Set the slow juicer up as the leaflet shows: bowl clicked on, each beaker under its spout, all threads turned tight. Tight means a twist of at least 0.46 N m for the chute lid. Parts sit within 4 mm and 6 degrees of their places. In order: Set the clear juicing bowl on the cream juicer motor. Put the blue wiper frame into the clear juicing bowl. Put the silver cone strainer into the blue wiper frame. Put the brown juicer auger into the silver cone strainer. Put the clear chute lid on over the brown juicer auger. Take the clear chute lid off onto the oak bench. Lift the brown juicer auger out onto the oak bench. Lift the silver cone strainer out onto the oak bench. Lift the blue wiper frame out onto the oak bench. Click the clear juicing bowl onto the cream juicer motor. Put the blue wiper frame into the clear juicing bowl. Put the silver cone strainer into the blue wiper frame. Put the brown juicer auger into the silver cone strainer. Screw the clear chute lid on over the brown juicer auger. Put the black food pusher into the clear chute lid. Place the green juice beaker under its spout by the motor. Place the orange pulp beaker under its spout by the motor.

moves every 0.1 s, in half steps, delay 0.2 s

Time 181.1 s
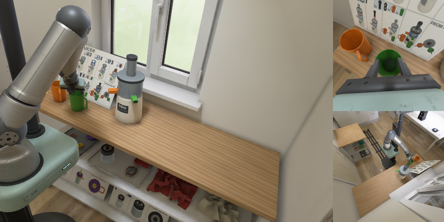C533 R403661519493582557599500511053e437547431

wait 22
R508488492500500500540
R521478483500502500540
R545478465500508500540
R568486448498514499540
R582490442500520500540
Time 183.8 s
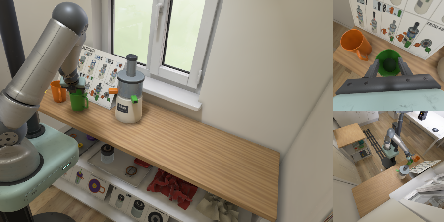C533 R405659517494582558599500510055e435544427

R585494438500526500540
R588496437500528500540
R587496439500528500540
R591498442500528500540
R592500444498528499540
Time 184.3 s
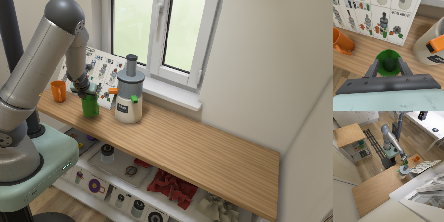C533 R427656501506582557599500490055e438539410

R595502449498530499540
R597502456500530500540
R601504465500528500540
R602506476501528498540
R604508491501526498540
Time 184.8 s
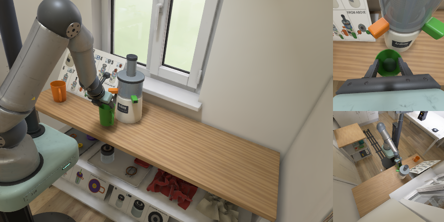C533 R453656486521582553593501463055e440537398

R603508501500524500540
R587510509500516500540
R564512509500508500540
R536508506498504499540
R512500503501502498540
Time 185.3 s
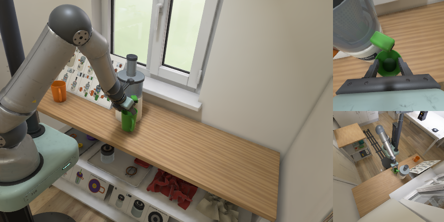C533 R481658484532582548582501443055e447541399

R501498502501500498540
R502500499500500500540
R498500501500500500540
R500500500500500500540
R500500500500500500540
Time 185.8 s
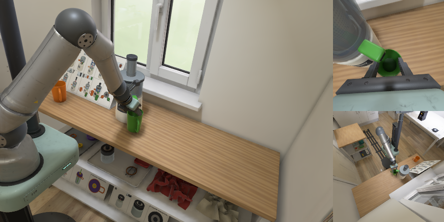C533 R485659485533582547581500442055e448543401

R500500500500500500540
R501500498500500500540
R500500500500500500540
R500498500500500500540
R500498500500500500540
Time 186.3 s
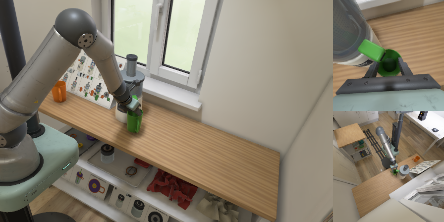C533 R486660485533582547581500442055e449543401

R500500500500500500540
R500500500500500500540
R500500500500500500540
R500500500500500500540
R500500500500500500540
R500500500500500500540
R498498499500500500540
R500498500500500500540
R500500500500500500540
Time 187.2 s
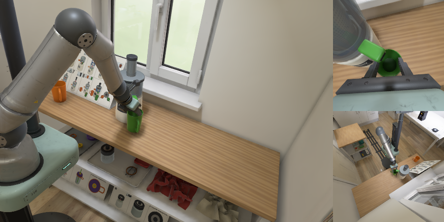C533 R485659485533582547581500442055e448543401

R500500500500500500540
R500500500500500500540
R500500500500500500540
R500502500500500500540
R500504500500500500540
R500508500500500500540
R500510500500500500540
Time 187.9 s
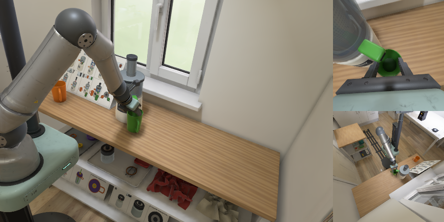C533 R485660485533582547581500442055e449543401

R501508498500500500540
R500504500500500500540
R500502500500500500540
R500502500500500500540
R500502500500500500540
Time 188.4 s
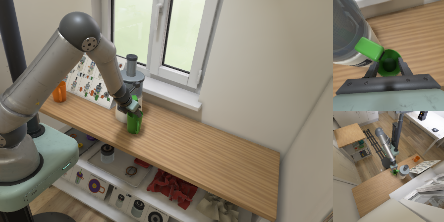C533 R486662484533582547581500442055e451544400

R500502500500500500540
R500502500500500500540
R500502500500500500540
R500502500500500500540
R500502500500500500540
R500502500499500502540
R500502500499500502540
R500502500500500500540
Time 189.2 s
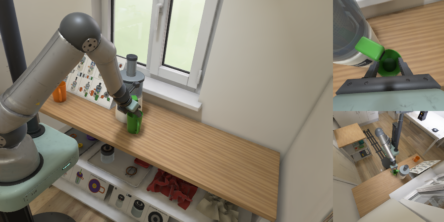C533 R485662484534582547581500442055e451545400

R500502500500500500540
R500502500500500500540
R500502500500500500540
R500502500499500502540
R500502500499500502540
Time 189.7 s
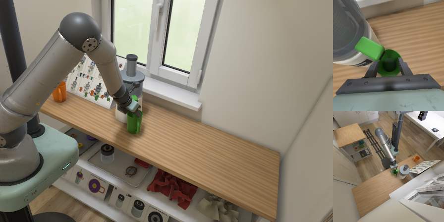C533 R485662484534582547581500442055e451545400

R500502500500500500540
R500502500500500500540
R500502500500500500540
R500502500500500500540
R500502500499500502540
R500502500499500502540
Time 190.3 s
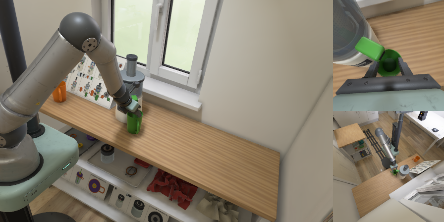C533 R485662484534582547581500442055e451545400

R500502500500500500540
R500502500500500500540
R500502500500500500540
R500502500499500502540
R500502500499500502540
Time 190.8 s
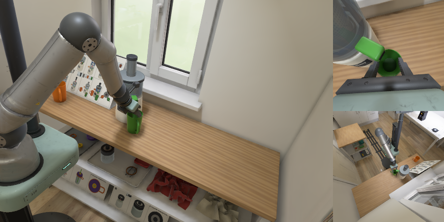C533 R485662484534582547581500442055e451545400

R500502500500500500540
R500502500500500500540
R500502500500500500540
R500502500500500500540
R500502500499500502540
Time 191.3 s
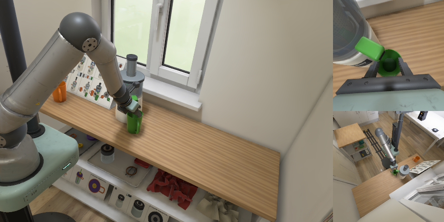C533 R486662484534582547581500442055e451545400

R500502500499500502540
R500502500500500500540
R500502500500500500540
R500502500500500500540
R500502500500500500490
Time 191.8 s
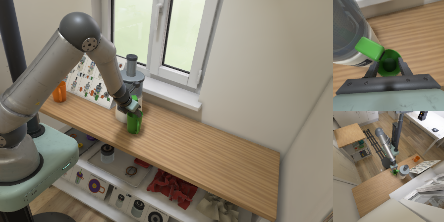C533 R485662484534582547581500442055e451545400

R500502500499500502490
R500502500499500502490
R499500502500500500491
hold
hold
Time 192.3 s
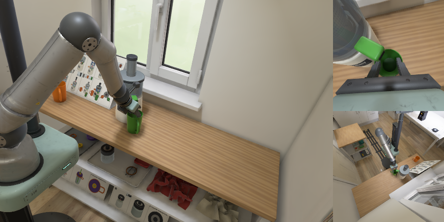C533 R485662484533582546581500442043e451545401

hold
hold
R494482490
R484466481
R464468488500498500500
R448480502500494500500
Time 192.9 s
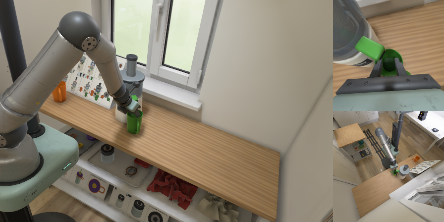C533 R485662484533582546581500442036e449543400

R425486517500484500500
R408490525500474500503
R400494531499468502500
R400494531498466501504
R400496533498464501500
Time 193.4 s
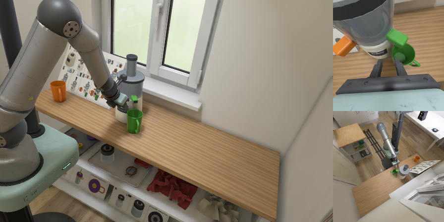C533 R468654485528582550588500452038e439537399

R400496533500464500503
R402498533500464500500
R402498533498464501500
R401498535498464501500
R401498535500464500505
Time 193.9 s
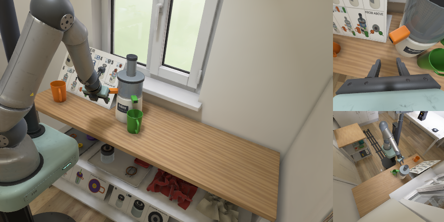C533 R440653494510583555599500484045e433535404

R404498534499464502500
R411500532498468501500
R444498522498480499500
hold
R496500501502498501500e515504498
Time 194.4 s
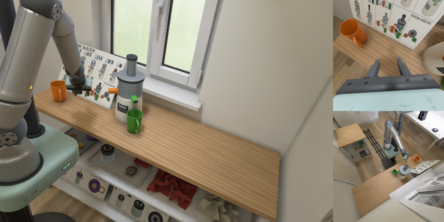C533 R413653504490584554598500517050e421533416

R463500513500486500500e505506512
R426500529498472499500e476506533
R403502538498468499500e463508544
R405504536500470500500e461510545
R418504534500480500500e464510540
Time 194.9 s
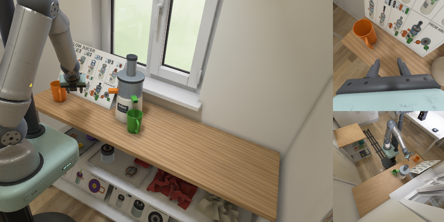C533 R402653508483584552595500531050e417534420

R434504528500490500500e469510531
R463504515
R488500507
R499500502
R500500500
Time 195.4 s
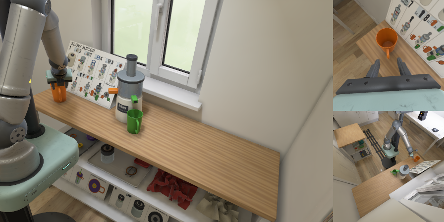C533 R383654516475584548589500546050e408536430

hold
hold
hold
R494520509
R489542518
R489552524
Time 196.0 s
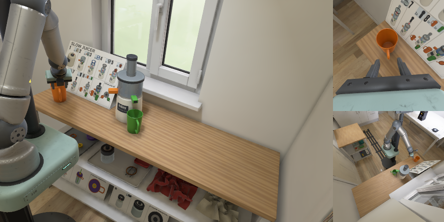C533 R382654516475584548589500546050e408536430

R488548522
R489544518
R493534517
R495520511
hold
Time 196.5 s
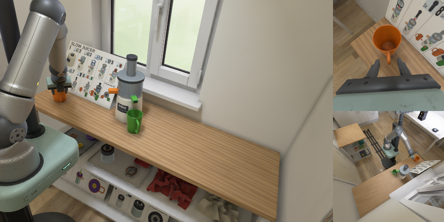C533 R379667521475584548589500546050e415546442

hold
hold
R500500500500502500460
R500500500500502500460
R500500500500500500465
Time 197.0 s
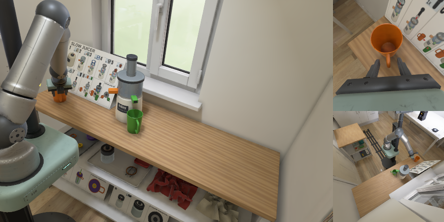C533 R379669523475584548589500546049e416548445

hold
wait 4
R509488496500502500500
R521478491500508500500
R537480485500526500500
R550488483500542500500
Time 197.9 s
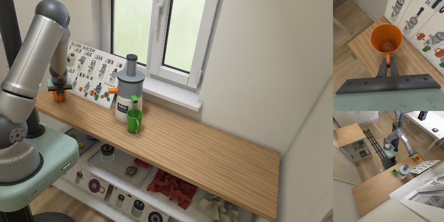C533 R379668523476584548589500545009e416547444

R554492484500550500500
R552494483500554500500
R550498483500554500500
R551498481500554500500e477490492
R551498481500554500500
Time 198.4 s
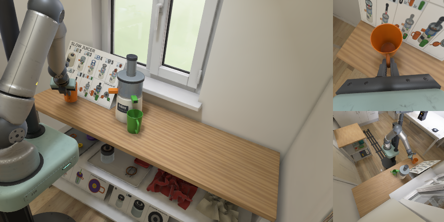C533 R392665518496584554600500507009e414542437

R549498480501554498500
R549500478500554500500
R549500478500552500500
R549500478500552500500
R548502478498554499500
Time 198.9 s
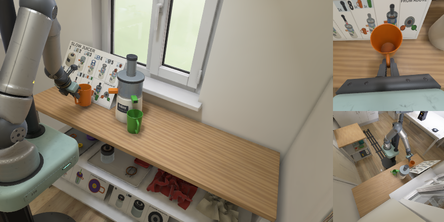C533 R406665513523584549590501456009e410540436

R548502478498554499500
R548504478501554498500
R548506476501552498500
R548506476500550500500
R548508476500542500500
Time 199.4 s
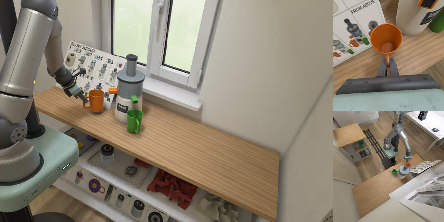C533 R419665507542585532561500420009e410542438

R545510479500528500500
R528508487500514500500
R512502495
hold
R500498500501500498500
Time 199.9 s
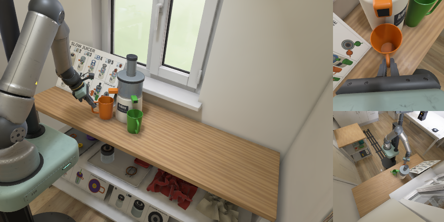C533 R432667500551585514526500403009e413544441

hold
hold
hold
R499506502500502500500
R499510502500504500500
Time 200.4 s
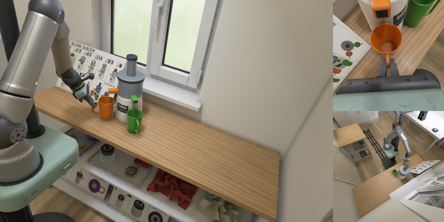C533 R432667500552584514526500403009e413544441

R499510502500504500500
R500508500
R500506500
R500506500
hold
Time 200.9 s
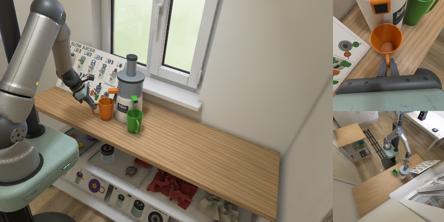C533 R432669501553584513524500403009e414546443

hold
R500500500
R500498500499502502500
R501498504499512502500
R500498508500520500500
R498502508501514498500
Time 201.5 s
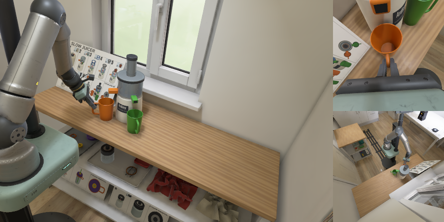C533 R432669501552584512523500403009e414546443

R499506502
R500506500500502500500
hold
hold
R500500500
